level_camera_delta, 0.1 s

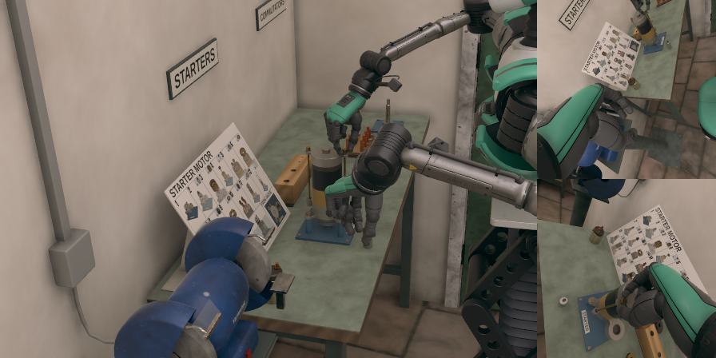R 152 714 1629, 1 100 0, -87 1 -49, 6, tips 15 31 124, 16 62 126, 7 43 69, -10 40 61, -22 39 56. L 123 613 1045, 0 100 1, 38 1 -92, 24, tips 15 -27 124, 23 -67 125, 6 -66 125, -10 -41 66, -21 -39 60. Base. Camera 956, -2 44 90, 100 5 0

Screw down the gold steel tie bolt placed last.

R500500500500459500501t500499500i500500500m500501502r500501501l500500501 L500500500500500500501t500500500i500500500m500500500l500500500 B500500500
